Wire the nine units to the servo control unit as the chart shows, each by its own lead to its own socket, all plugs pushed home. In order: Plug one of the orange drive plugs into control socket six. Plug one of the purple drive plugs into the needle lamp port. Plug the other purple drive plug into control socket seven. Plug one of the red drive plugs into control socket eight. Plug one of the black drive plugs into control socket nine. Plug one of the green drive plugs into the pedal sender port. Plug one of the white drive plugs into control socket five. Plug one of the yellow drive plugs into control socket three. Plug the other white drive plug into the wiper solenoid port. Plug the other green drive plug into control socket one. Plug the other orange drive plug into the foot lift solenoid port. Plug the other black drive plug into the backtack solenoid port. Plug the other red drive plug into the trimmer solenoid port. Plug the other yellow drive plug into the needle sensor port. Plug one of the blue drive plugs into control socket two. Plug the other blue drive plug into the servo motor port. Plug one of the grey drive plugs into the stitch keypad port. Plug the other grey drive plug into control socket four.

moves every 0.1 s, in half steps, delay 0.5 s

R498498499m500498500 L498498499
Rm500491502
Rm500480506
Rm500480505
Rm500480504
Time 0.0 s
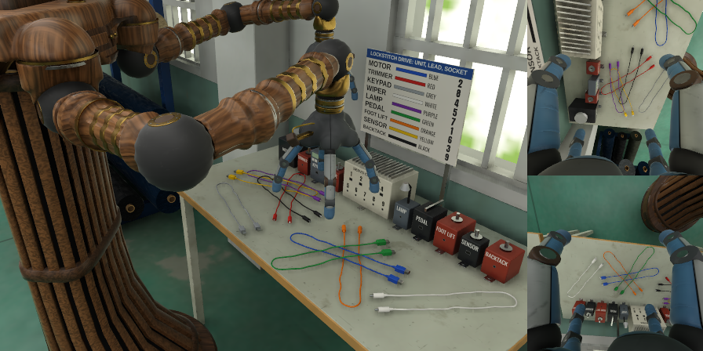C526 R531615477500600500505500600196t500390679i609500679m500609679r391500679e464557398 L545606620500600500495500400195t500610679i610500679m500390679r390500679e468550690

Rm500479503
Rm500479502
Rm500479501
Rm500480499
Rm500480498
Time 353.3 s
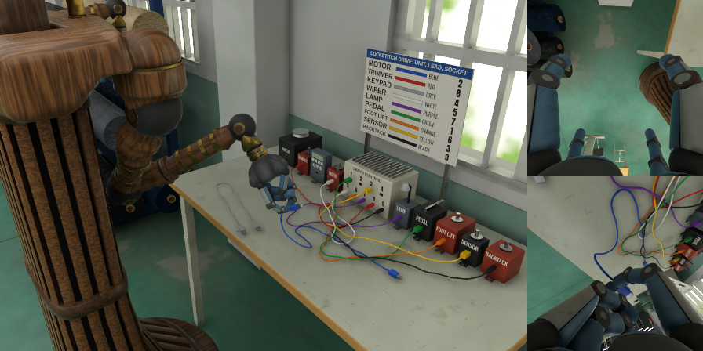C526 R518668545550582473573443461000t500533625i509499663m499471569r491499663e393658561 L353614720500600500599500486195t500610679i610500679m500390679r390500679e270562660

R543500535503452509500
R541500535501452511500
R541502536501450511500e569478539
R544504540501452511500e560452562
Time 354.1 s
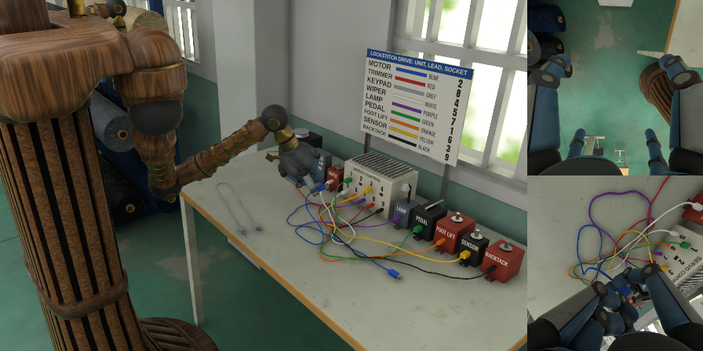C526 R539668569541591510587458525000t500533624i509499663m499471569r491499663e423658573 L353614720500600500599500486195t500610679i610500679m500390679r390500679e270563660

R557546552499484502500e539494502
R551544544500490500500e534496500
R546540538503494499500e530498499
R543534531503498499500e525496500
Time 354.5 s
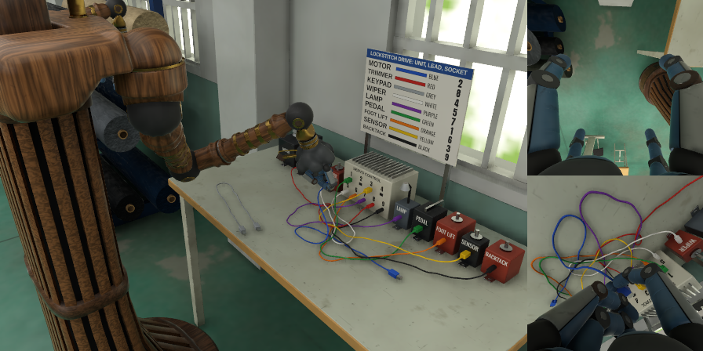C526 R549671580530593519579464550000t500533625i509499663m499471569r491499663e437649582 L353614720500600500599500486195t500610679i610500679m500390679r390500679e270563659

R535526522e521496501
R523518512e513498500
R513510506
R506504500
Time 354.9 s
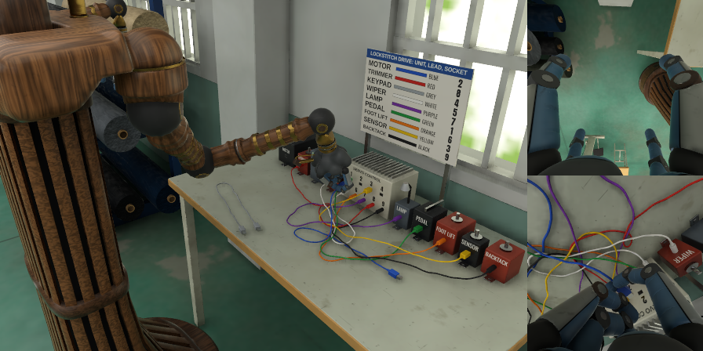C526 R561681591525594521573467560000t500533624i509499663m499471569r491499663e446647583 L353614720500600500599500486195t500610679i610500679m500390679r390500679e270563659

hold
hold
hold
R501500498
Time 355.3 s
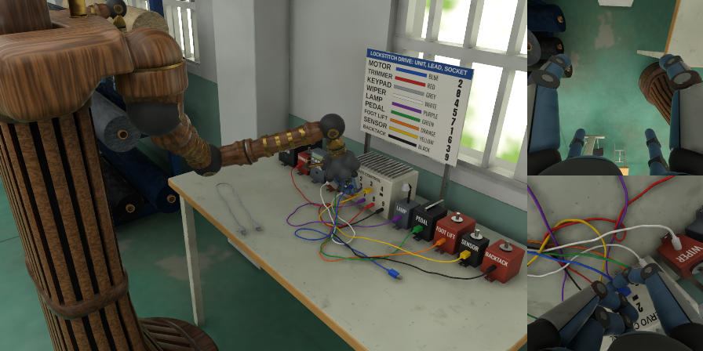C526 R567686597525594521572467561000t500533625i509499663m499471569r491499663e449646583 L353614720500600500599500486195t500610679i610500679m500390679r390500679e270563659

hold
hold
hold
hold
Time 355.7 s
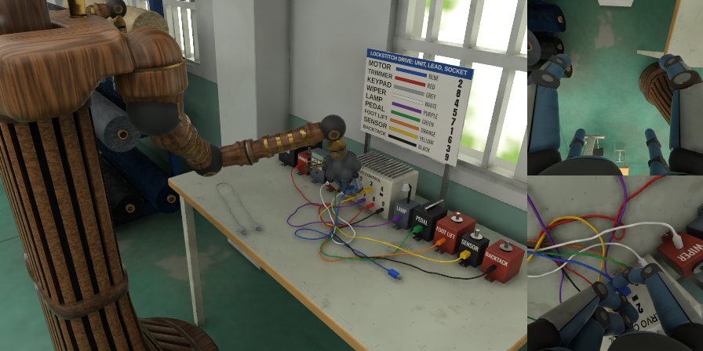C526 R568687597526594522572466560000t500533625i509499663m499471569r491499663e449646583 L353614720500600500599500486195t500610679i610500679m500390679r390500679e270563659

hold
R499498496
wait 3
R503498499
R506498502
R509500505
R511500506
R511500506501500498500
R510500503
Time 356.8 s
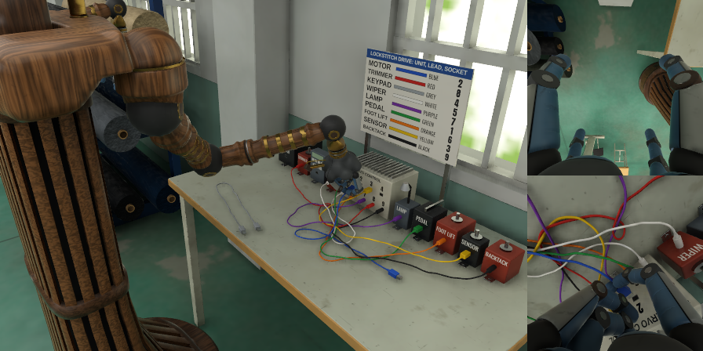C526 R568686597526594522572466560000t500533624i509499663m499471569r491499663e450646583 L353614720500600500599500486195t500610679i610500679m500390679r390500679e270563659

R508500502
R508498502
R508498502
R506498502
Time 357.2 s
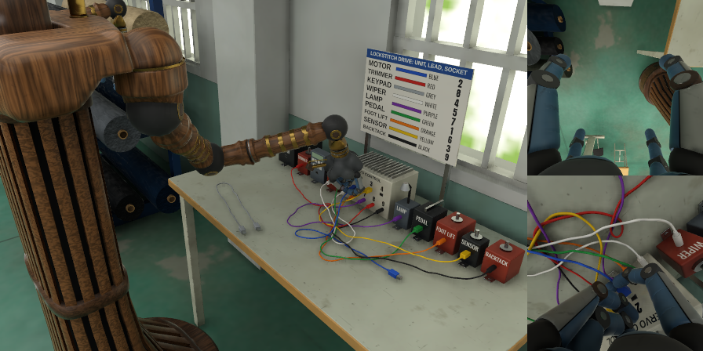C526 R570687598526594522572466560000t500533624i509499663m499471569r491499663e451646583 L353614720500600500599500486195t500610679i610500679m500390679r390500679e270563659

R504500501
hold
hold
hold
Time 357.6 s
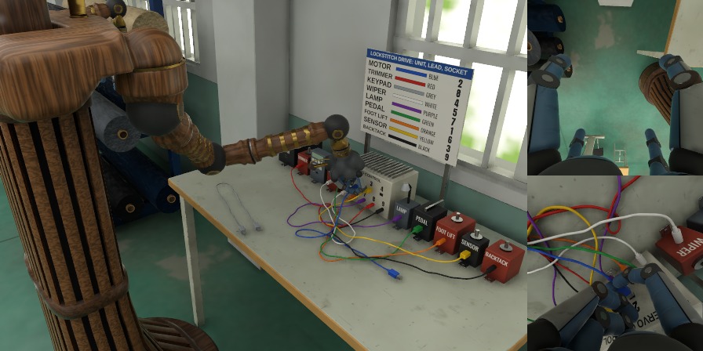C526 R572687599526594522572466560000t500533624i509499663m499471569r491499663e453645584 L353614720500600500599500486195t500610679i610500679m500390679r390500679e270563659

R503496499
R506494502
R508494502
R509492505502502501500
R509490505
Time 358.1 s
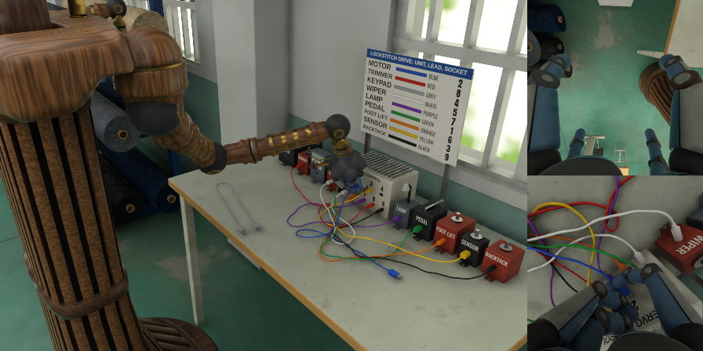C526 R573687600527594522572466560000t500533625i509499663m499471569r491499663e453645584 L353614720500600500599500486195t500610679i610500679m500390679r390500679e270563659

R511490506501502498500
R511490506
R510490508501502498500
R512492508
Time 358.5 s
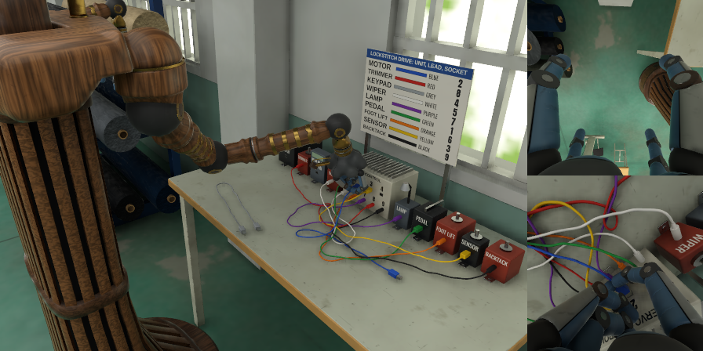C526 R573686600526594522573466560000t500533624i509496663m499471569r491496663e454644584 L353614720500600500599500486195t500610679i610500679m500390679r390500679e270563659

R514492509501502498500
R514494509i487507490r513508490
R515494511503502499500i487509490
R517494512503502499500i487508489r513508490
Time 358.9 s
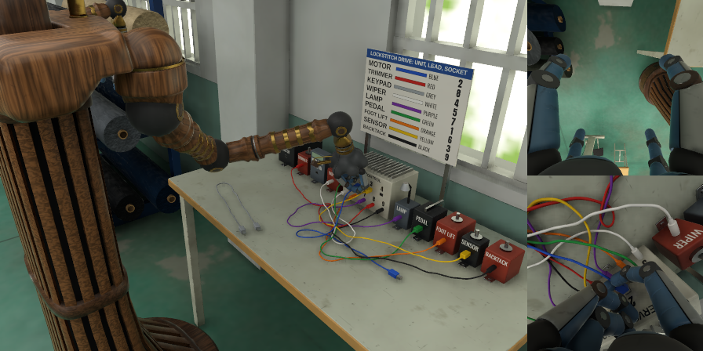C526 R575685601527594521574466559000t500533625i509494663m499471569r491494663e455643585 L353614720500600500599500486195t500610679i610500679m500390679r390500679e270563659

R517494514501502498500
R513496511501502498500
R514496509e508486509
hold
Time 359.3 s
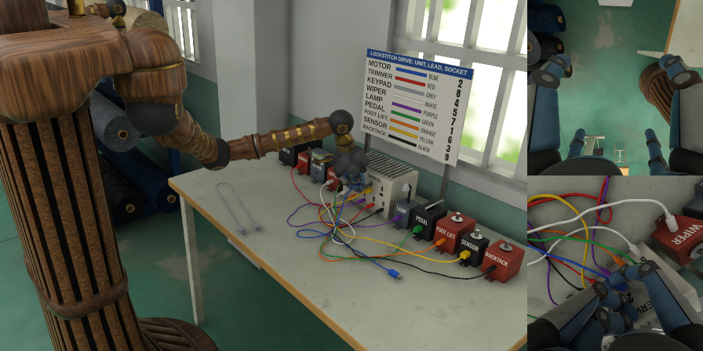C526 R576684602527594520574466558000t500533624i509491663m499471569r491491663e457642585 L353614720500600500599500486195t500610679i610500679m500390679r390500679e270563660

hold
R508496507
R505498504t500501499i491505494r508505495
R500498500
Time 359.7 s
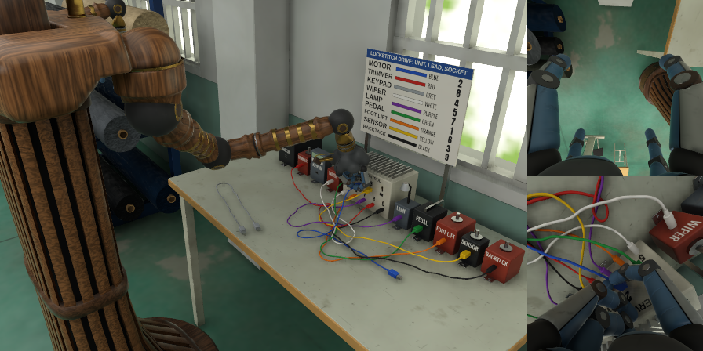C526 R577684602528594520575465556000t500531625i509490663m499471569r491491663e456641586 L353614720500600500599499486195t500610679i610500679m500390679r390500679e270563660

R497498497
R493500496r508505494
R492500493
R490500491
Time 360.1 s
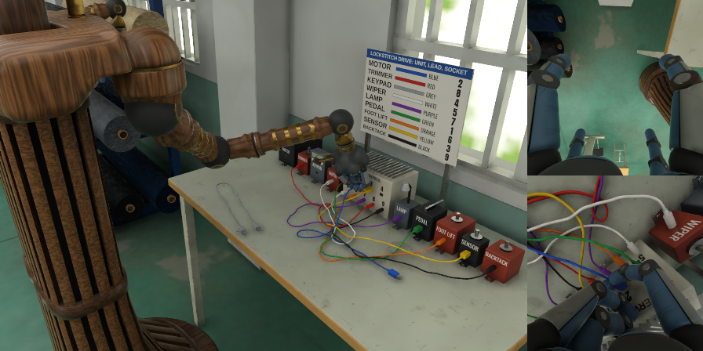C526 R577684602528594521575465556000t500532625i509491663m499471569r491491663e456641586 L353614720500600500599500486195t500610679i610500679m500390679r390500679e270563660

R490500491
hold
R496498494
hold
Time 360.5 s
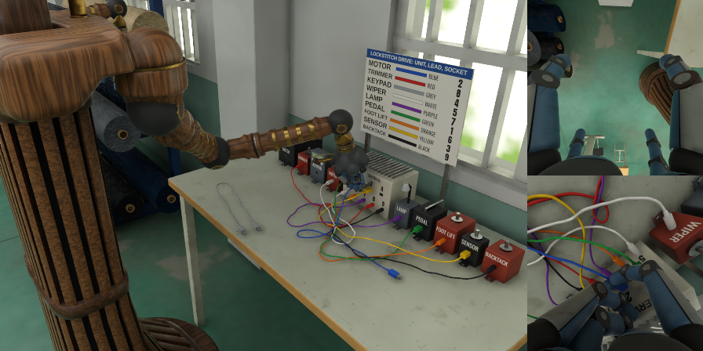C526 R575684602528594520575465556000t500532625i510494663m499471569r491495663e455642586 L353614720500600500599500486195t500610679i610500679m500390679r390500679e270563659

Ri495499496r505499496
hold
hold
hold
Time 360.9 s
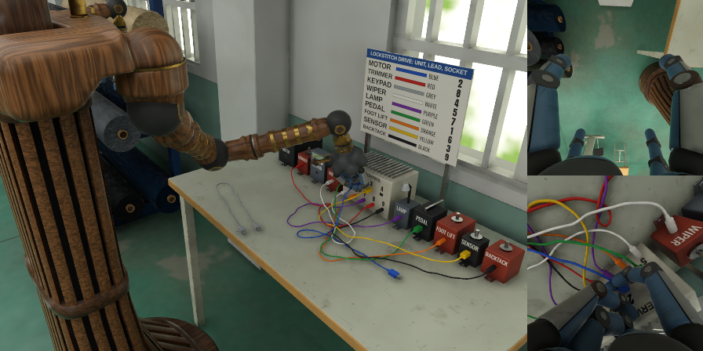C526 R574684601528594521575465556000t500532625i509497663m499471569r490498663e454643585 L353614720500600500599500486195t500610679i610500679m500390679r390500679e270563659

hold
Ri502500500r498500500
Ri502502500r498501500
Ri502503500r498502500
Ri503502501r497502501
